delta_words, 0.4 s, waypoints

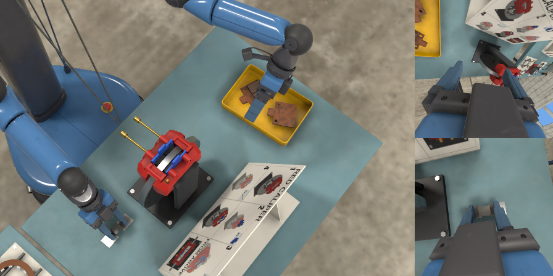R -192 1682 374, 45 82 -36, -63 0 -78, 44. L 183 1412 639, -34 86 -38, -35 -49 -80, 94. Base. Camera 1716, 4 93 36, 100 -4 0

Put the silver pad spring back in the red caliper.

R right 0 close 32 B500500500
